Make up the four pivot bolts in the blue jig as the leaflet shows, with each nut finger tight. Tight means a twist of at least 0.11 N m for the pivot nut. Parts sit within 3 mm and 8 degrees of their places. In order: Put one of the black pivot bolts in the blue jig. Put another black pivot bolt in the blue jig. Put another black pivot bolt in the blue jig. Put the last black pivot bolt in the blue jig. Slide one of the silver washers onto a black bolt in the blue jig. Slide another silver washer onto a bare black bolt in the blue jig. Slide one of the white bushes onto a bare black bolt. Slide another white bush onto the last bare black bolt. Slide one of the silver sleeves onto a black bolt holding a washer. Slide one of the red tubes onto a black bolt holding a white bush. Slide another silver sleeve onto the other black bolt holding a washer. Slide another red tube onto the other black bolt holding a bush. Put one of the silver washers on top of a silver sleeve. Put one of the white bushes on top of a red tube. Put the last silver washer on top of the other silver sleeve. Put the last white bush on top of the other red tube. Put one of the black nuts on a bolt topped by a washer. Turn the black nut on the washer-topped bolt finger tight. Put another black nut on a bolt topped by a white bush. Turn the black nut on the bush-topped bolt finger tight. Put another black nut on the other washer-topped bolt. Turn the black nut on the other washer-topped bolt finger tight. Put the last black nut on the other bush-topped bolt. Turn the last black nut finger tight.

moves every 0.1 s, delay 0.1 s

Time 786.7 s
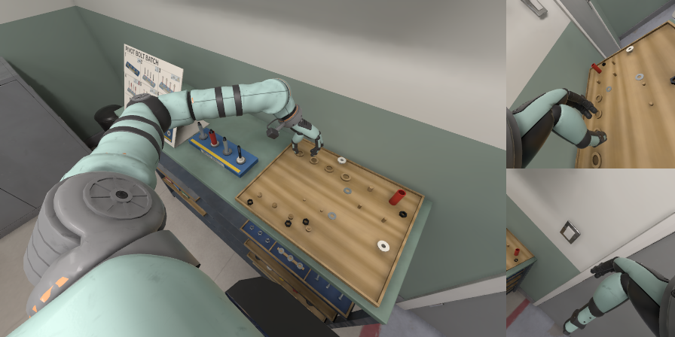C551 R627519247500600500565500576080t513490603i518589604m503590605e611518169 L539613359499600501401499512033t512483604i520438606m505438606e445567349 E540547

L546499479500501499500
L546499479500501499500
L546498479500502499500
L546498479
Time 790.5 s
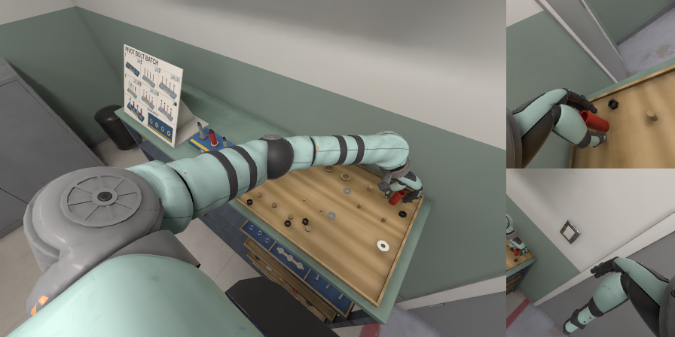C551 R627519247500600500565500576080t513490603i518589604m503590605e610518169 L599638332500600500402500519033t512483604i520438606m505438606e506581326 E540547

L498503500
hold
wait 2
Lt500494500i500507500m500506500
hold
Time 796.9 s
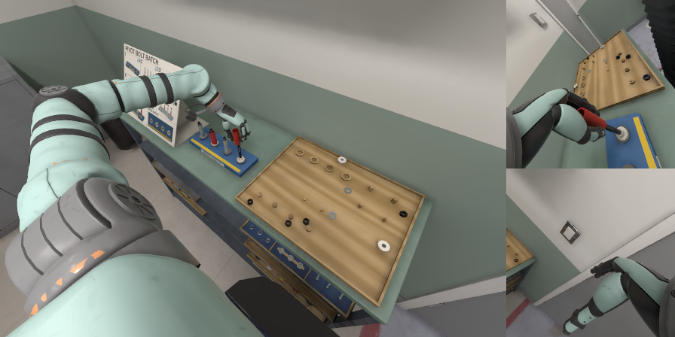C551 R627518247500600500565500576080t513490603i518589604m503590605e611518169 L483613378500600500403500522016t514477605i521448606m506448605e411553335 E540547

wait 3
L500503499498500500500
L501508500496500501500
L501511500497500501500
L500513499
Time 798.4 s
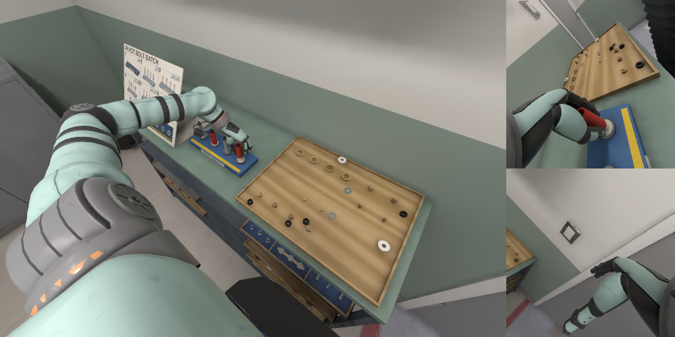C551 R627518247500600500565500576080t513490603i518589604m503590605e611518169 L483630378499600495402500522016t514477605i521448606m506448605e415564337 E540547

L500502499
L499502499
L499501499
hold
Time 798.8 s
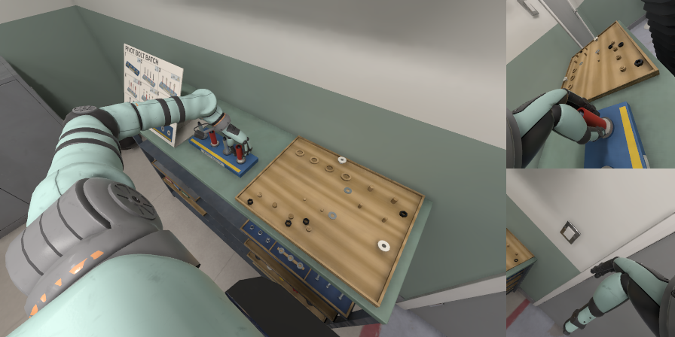C551 R627518247500600500565500576080t513490603i518589604m503590605e611518169 L483631378499600496403500522016t514477605i521448606m506448605e415565337 E540547

hold
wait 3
L501498498
hold
hold
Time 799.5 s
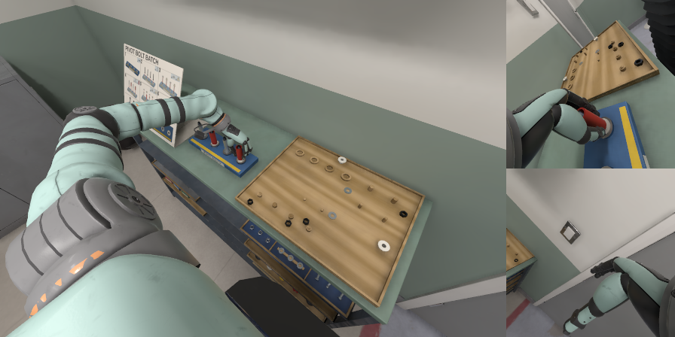C551 R627518247500600500565500576080t513490603i518589604m503590605e611518169 L483631378499600496402500522016t514477605i521448606m506448605e415565337 E540547

hold
Lt500497500i500502500m500501500
Lt500501500i500501500m500501500
Li500499500m500499500
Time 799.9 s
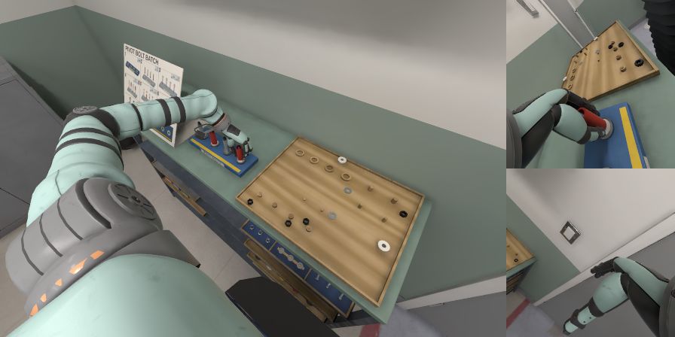C551 R627518247500600500565500576080t513490603i518589604m503590605e611518169 L483631378499600496402500522017t513478605i521448607m506447606e415565337 E540547

Lt500501500i500498500m500498500
Lt500502500i500497500m500497500
Lt500503500i500497500m500497500
Lt500506500i499490499m500493500
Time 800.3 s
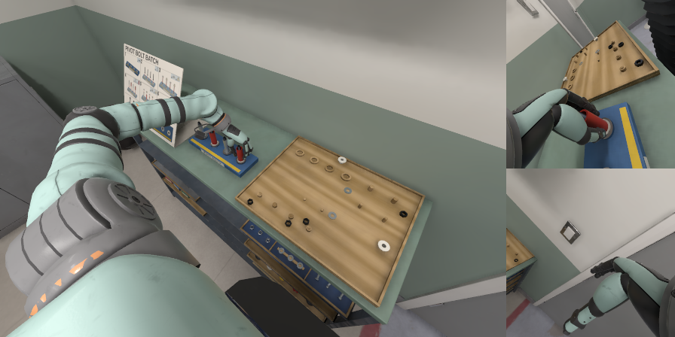C551 R627518247500600500565500576080t513490603i518589604m503590605e611518169 L483631378499600496402500522022t513480605i521445607m506445606e415565337 E540547

Lt500503500i499492499
Li499495499
Lt500500499
hold
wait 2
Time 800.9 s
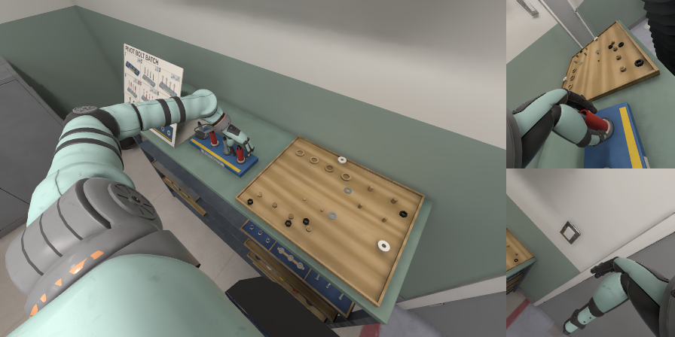C551 R627518247500600500565500576080t513490603i518589604m503590605e611518169 L483631378499600496402500522032t513483604i520438606m506439606e415565337 E540547

hold
L500492499i500501500
L500483499
L499472499
L499465499
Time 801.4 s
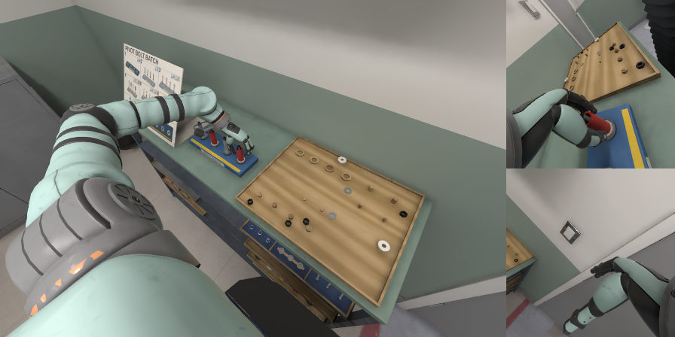C551 R627518247500600500565500576080t513490603i518589604m503590605e611518169 L483626378499600496402500522031t513483604i520439606m506439606e414560337 E540547

L500469498
L500478499
L500488499
hold
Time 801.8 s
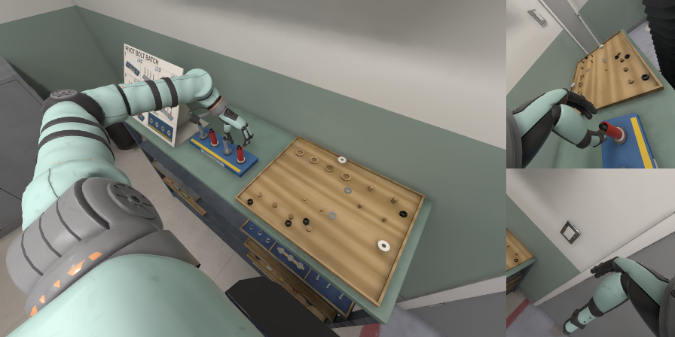C551 R627518247500600500565500576080t513490603i518589604m503590605e611518169 L483615378499600496402500522031t513483604i520439606m506439606e413555337 E540547

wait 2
L499498499i500499500
Lt499503501i499495501m499503498
Lt499511502i498486502m499515489
Lt499520500i495481500m499523474
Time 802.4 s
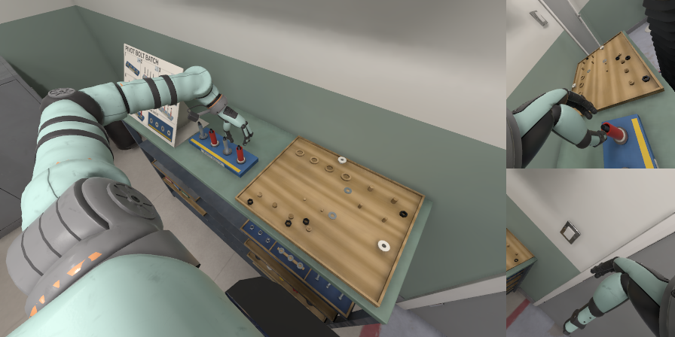C551 R627518247500600500565500576080t513490603i518589604m503590605e611518169 L483615378499600496402500522033t513485605i519436606m505441604e413555337 E540547

Lt501522498i496478497m500521466
Lt501518497i495485496m501511471
hold
Lt500505499m500501493
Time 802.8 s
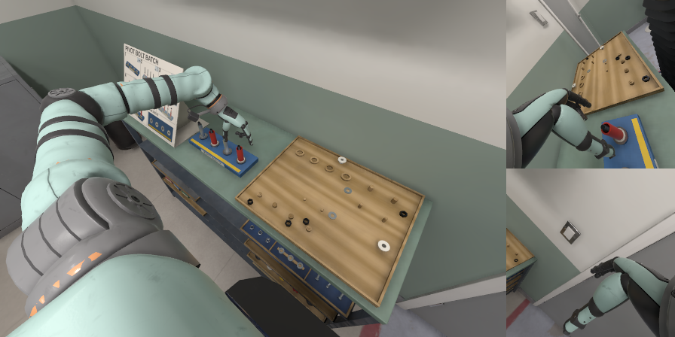C551 R627518247500600500565500576080t513490603i518589604m503590605e611518169 L483615378499600496402500522056t513507604i514413604m505464568e413555336 E540547

Lm500499496
Li500499500m500499497
L503499497500501500500t500491500i500509499
L508499493500503500500t500487496i500518489
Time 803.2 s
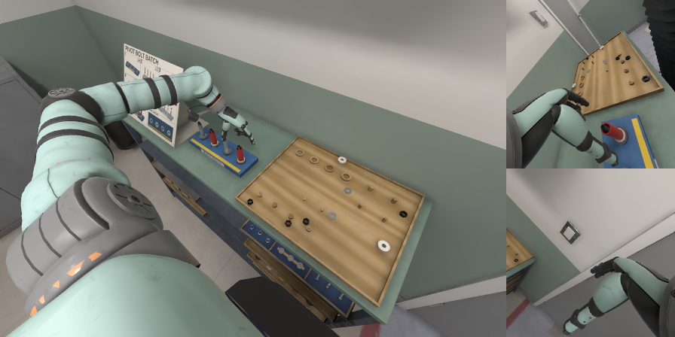C551 R627518247500600500565500576080t513490603i518589604m503590605e611518169 L483615378499600496403500522060t513510603i513411603m505464563e413555337 E540547

L515500487500506500500t500484489i500517487
L524501479500509500500t500487487i500511489
L532502474501512500500t500489491i500509496
L537503470501514499500t500490495i500504499
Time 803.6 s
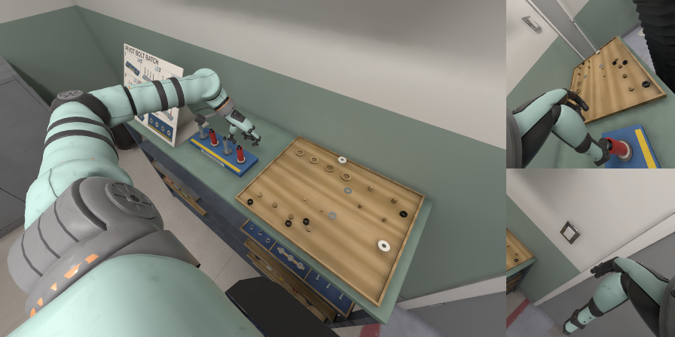C551 R627518247500600500565500576080t513490603i518589604m503590605e611518169 L492616371498600496406500533032t513492593i513432592m505463563e417559339 E540547

L539503468500515499500t500497499i501505500
L539504467500515499500t500496499e526515511
L539505467501515499500t500499500i500502500m500500499
L539505467501515499500t500499500m500500499
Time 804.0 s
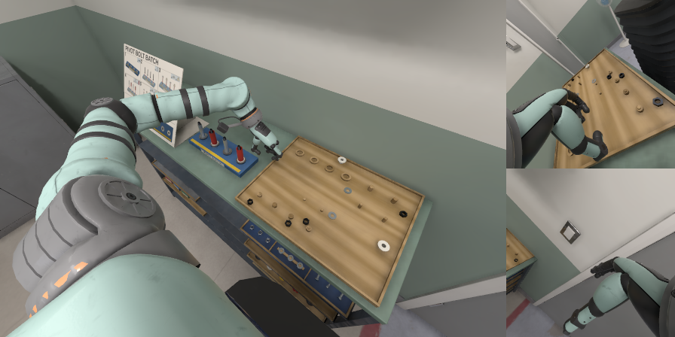C551 R627519247500600500565500576080t513490603i518589604m503590605e611518169 L509619357498600497416500554022t513485591i514437591m505463563e428566344 E540547

L539506467500515499500t500501500i500501500
L539506468500515499500t500498499i500504499m500500499
L539507469501515499500t501500500i500501500m500500501
L539508468501515499500t500497499i500502499m500500499
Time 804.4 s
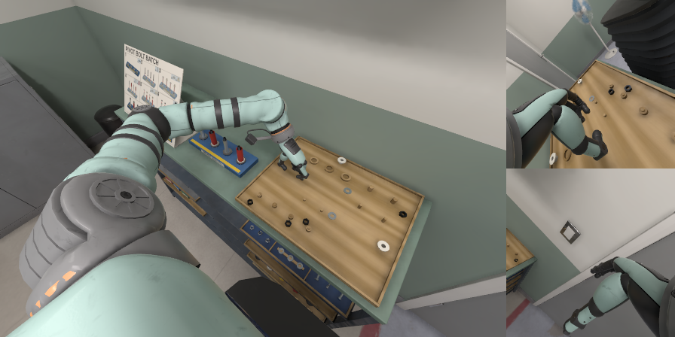C551 R627519247500600500565500576080t513490603i518589604m503590605e611518169 L527622343498600499431500573020t513484590i514440591m505463561e446574347 E540547

L538509468500515499500t501499500i500498500m500500501
L537511468500515499500t500499500
L534513472501514498500i500498501
L528515477501512498500
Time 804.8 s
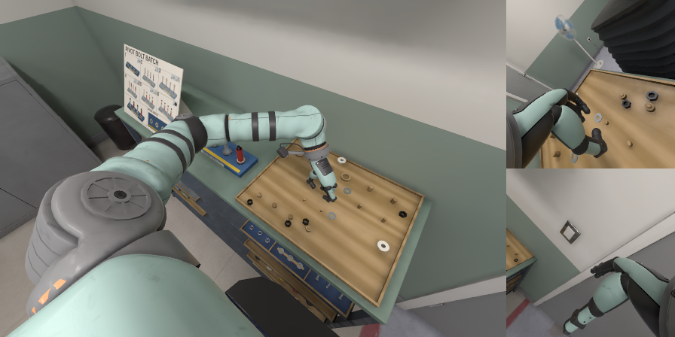C551 R627519247500600500565500576080t513490603i518589604m503590605e611518169 L544628328499600499450500587019t514483590i514439591m505463562e466581345 E540547

L518515484501508499500
L507512492501505499500
L501508497
hold
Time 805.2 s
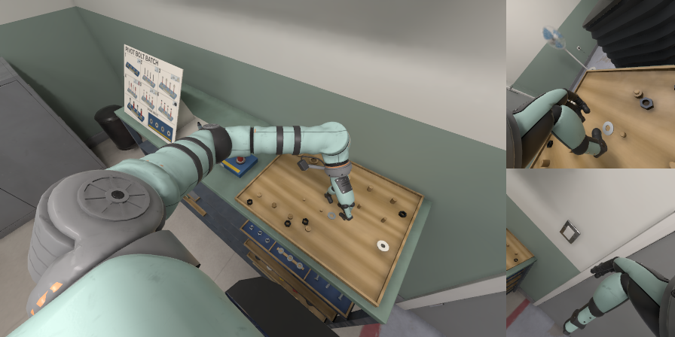C551 R627519247500600500565500576080t513490603i518589604m503590605e610518169 L551634323500600500461500592019t514483590i514438592m505463562e472584342 E540547

L498499500500500500500
hold
hold
hold
hold
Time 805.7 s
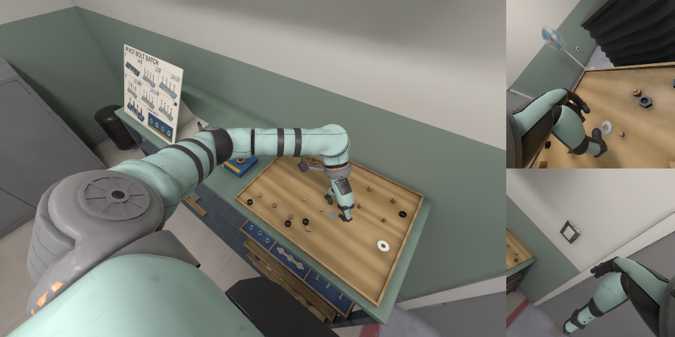C551 R627519247500600500565500576080t513490603i518589604m503590605e610518169 L551635323500600500461500592019t514483590i514438592m505463562e473584342 E540547

L499499500
hold
L498499500
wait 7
L500502499
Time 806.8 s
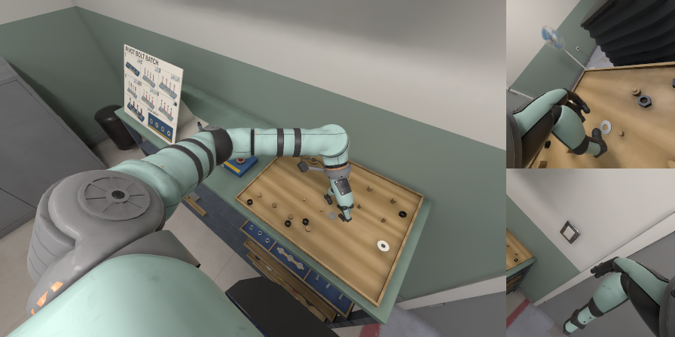C551 R627519247500600500565500576080t513490603i518589604m503590605e610518169 L551635323500600500461500592019t514483590i514438592m505463562e473584342 E540547

L500507499
L499512499
L499515500
L499514500
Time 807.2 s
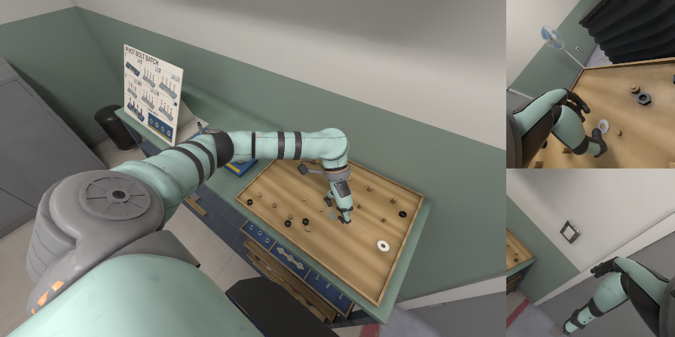C551 R627519247500600500565500576080t513490603i518589604m503590605e610518169 L551639323500600500461500592019t514483590i514438592m505463562e473587340 E540547

L499511499
L499506499
L499503500
hold
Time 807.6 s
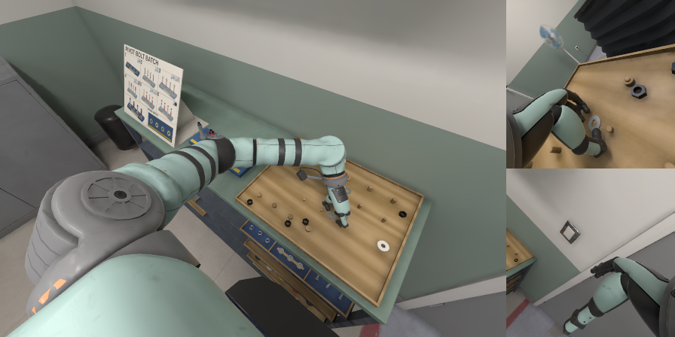C551 R627519247500600500565500576080t513490603i518589604m503590605e610518169 L552644323500600500461500592019t514483590i514438592m505463562e474589339 E540547

hold
hold
Lt500495500i500505500
hold
Li500505500
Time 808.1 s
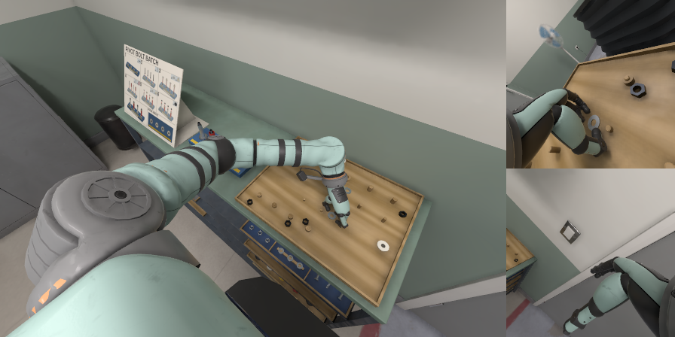C551 R627519247500600500565500576080t513490603i518589604m503590605e611518169 L552644323500600500461500592015t514480590i514441591m505463562e474589339 E540547

Lt501498500i501505500
Li501505500
Lt501499500i501505500
Lt500498500i500505500
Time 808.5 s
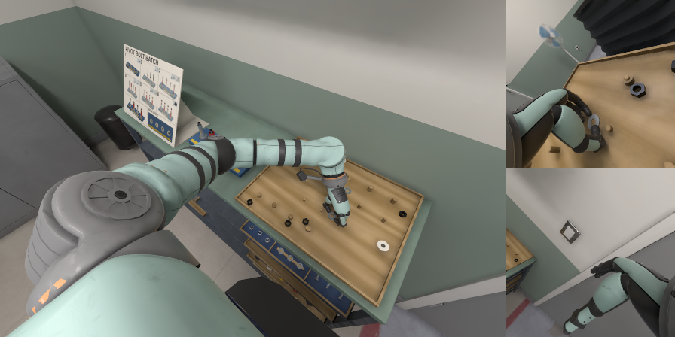C551 R627519247500600500565500576080t513490603i518589604m503590605e610518169 L552644323500600500461500592010t515478590i515447591m505463562e474589339 E540547

Lt500499500i500501500
Lt500498499i500502499m500500499
Lt500497498i501503498m500500497
hold
Lt500496498i501505498m500500497
Lm500500497
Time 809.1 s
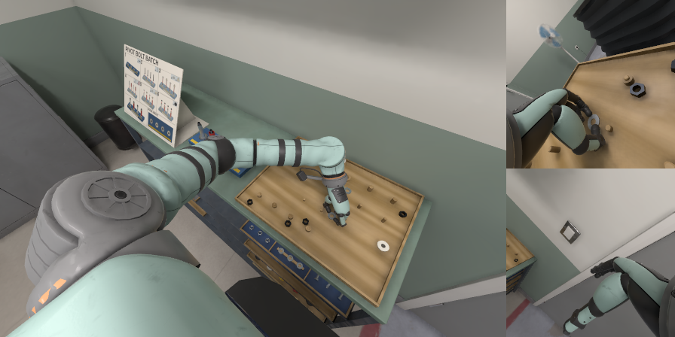C551 R627519247500600500565500576080t513490603i518589604m503590605e610518169 L552644323500600500461500592009t515477590i515447592m505463559e474589339 E540547

hold
hold
Lt500497499i500504499m499501499
hold
hold
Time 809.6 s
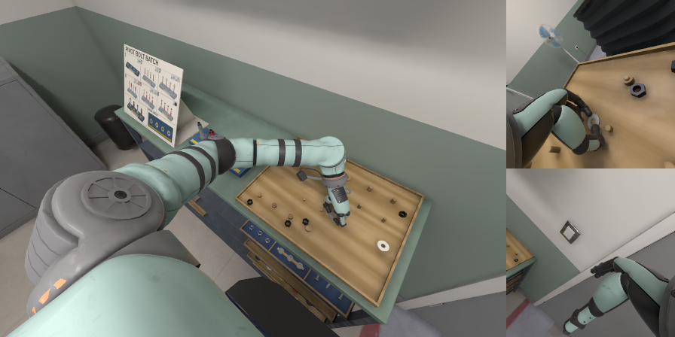C551 R627519247500600500565500576080t513490603i518589604m503590605e611518169 L552644323500600500461500592009t515477591i515447592m505464557e474589339 E540547

Lm500501499
hold
Lm500501499
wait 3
L499496500
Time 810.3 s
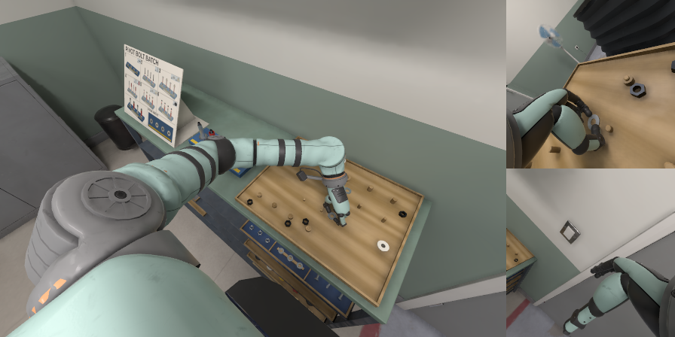C551 R627519247500600500565500576080t513490603i518589604m503590605e611518169 L552644323500600500461500592008t515477591i515447592m504465555e474589339 E540547

L498491501
L494486504500497500500
L488482508500493500500
L481481514500489500500
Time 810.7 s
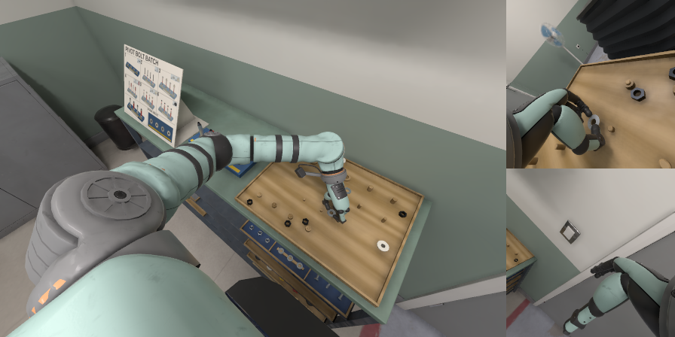C551 R627519247500600500565500576080t513490603i518589604m503590605e610518169 L549639325500600501456499590008t515477591i515447592m504465555e469587341 E540547

L474481520499487500500
L468482525499485500500
L465482528500483500500
L464483528500483500500
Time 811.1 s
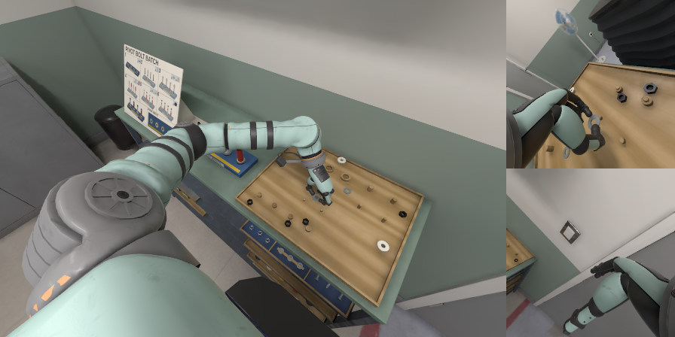C551 R627519247500600500565500576080t513490603i518589604m503590605e611518169 L536631335500600501436500577008t515477591i515447592m504465555e452581345 E540547

L464484528500484500500
L463485529499484500500
L463486529499483500500
L463487529500483500500
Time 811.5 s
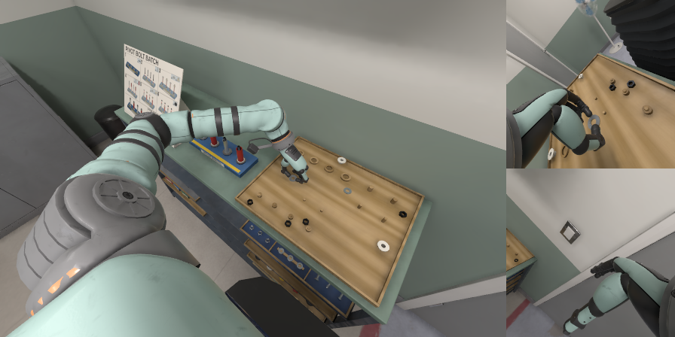C551 R627519247500600500565500576080t513490603i518589604m503590605e611518169 L520625349500600500418500558008t515477591i515447592m504465555e433573344 E540547

L464488529500483500500
L464488529500483501500
L463488529500484501500
L463489529500484500500
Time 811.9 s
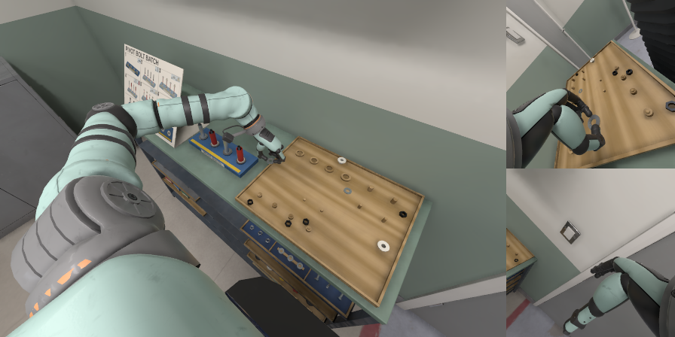C551 R627519247500600500565500576080t513490603i518589604m503590605e611518169 L504619362500600500406500534008t515477591i515447592m504465555e420564340 E540547

L463489529500483500500
L463490529500483501500
L463490529500483501500e484478490
L463491530501483500500e487480491
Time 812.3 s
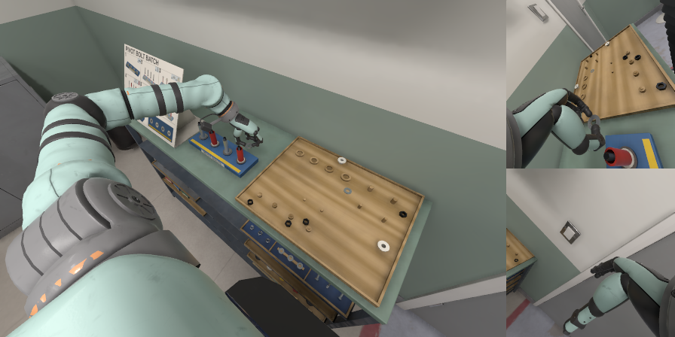C551 R627519247500600500565500576080t513490603i518589604m503590605e611518169 L488615376500600500400500509008t515477591i515447592m504465555e411554335 E540547

L463492530501483500500e490483492
L463492529500483500500
L462493529500483500500
L462494529500483501500
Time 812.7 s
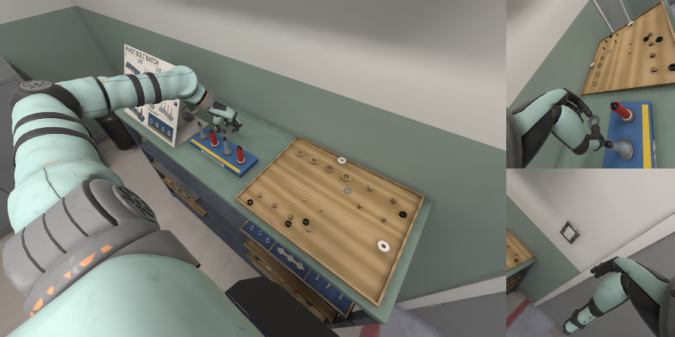C551 R627519247500600500565500576080t513490603i518589604m503590605e611518169 L471613390501600500402501482008t515477591i515447592m504465555e407548332 E540547

L463495529500483501500
L463497530501483500500
L463499529501484500500
L466502526501485501500
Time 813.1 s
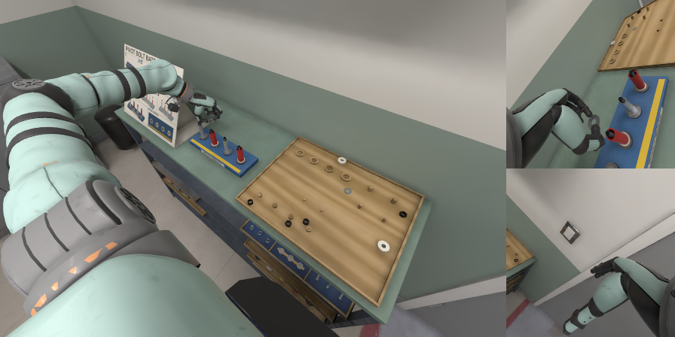C551 R627519247500600500565500576080t513490603i518589604m503590605e611518169 L455612404501600500409501457008t515477591i515447592m504465555e406548331 E540547

L470505523501486501500
L478509517500488501500
L486512511500491501500
L493511506501494501500
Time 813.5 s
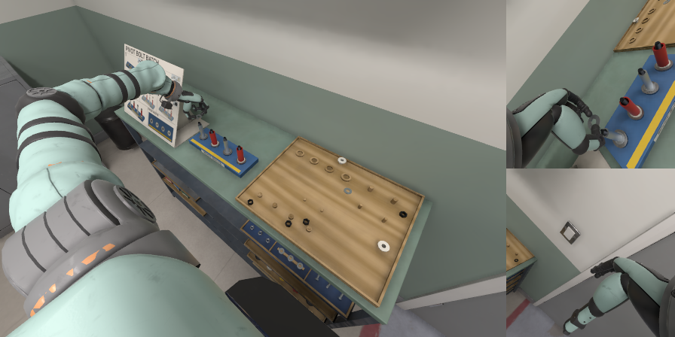C551 R627519247500600500565500576080t513490603i518589604m503590605e611518169 L445616412500600499419500442008t515477591i515447592m504465555e408553333 E540547

L498507501501497500500
L500503499
hold
hold
